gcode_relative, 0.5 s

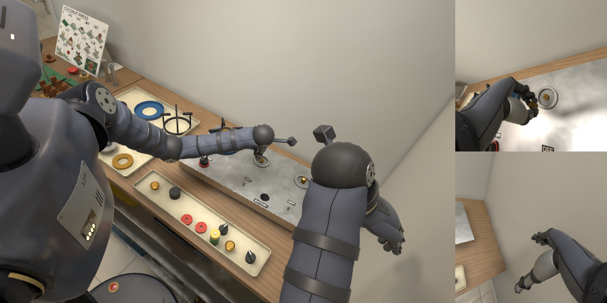R 607 -58 433, 0 0 -100, 100 0 0, 96, tips 15 -12 123, 21 106 124, 4 106 125, -13 107 122, -28 104 102. L 554 441 120, 0 0 -100, -14 -99 0, 8, tips 15 -35 124, 24 -58 125, 6 -60 125, -11 -42 56, -22 -41 51. Base. Camera 323 -285 871, 10 70 -71, 99 -6 9

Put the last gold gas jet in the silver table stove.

T2 G91 G1 X26.7 Y18.3 Z-17.7 A-0.2 B-0.1 C17.7 S0.0
T2 M100 (thumb) -1.0 0.1 0.1
T2 M100 (ring) -0.3 -1.1 -1.0
